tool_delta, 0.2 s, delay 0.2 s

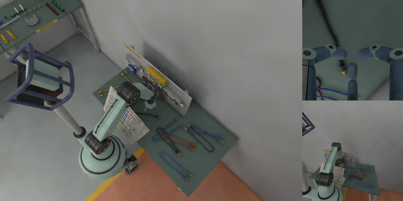R -38 1460 614, -3 100 2, 80 1 59, 23, tips 0 -19 132, 17 10 133, -17 10 133. Base. Camera 2278, -2 90 43, 100 2 0

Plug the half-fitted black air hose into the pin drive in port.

R478499501504481434501t500499500i500500500m500500500 B500500500
